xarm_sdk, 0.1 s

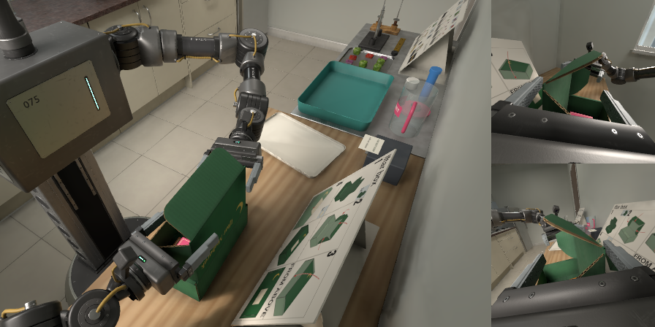R 566 -78 208, 11 99 1, 99 -11 7, 110. L 557 51 208, 25 -97 1, -96 -25 -8, 110. Base. Camera 843 -318 724, -37 60 -71, 85 52 0
right.set_servo_cartesian([566.3, -78.0, 207.6, 84.3, -85.8, 179.2])
right.set_gripper_position(849)
left.set_servo_cartesian([556.8, 50.8, 208.1, -81.1, -85.3, -174.1])
left.set_gripper_position(850)
base.move(0.0, 0.0, 0.0)

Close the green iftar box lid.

right.set_servo_cartesian([554.0, -55.3, 213.5, 84.3, -85.8, 179.7])
left.set_servo_cartesian([548.4, 26.9, 213.9, -81.1, -85.4, -174.6])
base.move(-0.1, 0.0, 0.0)
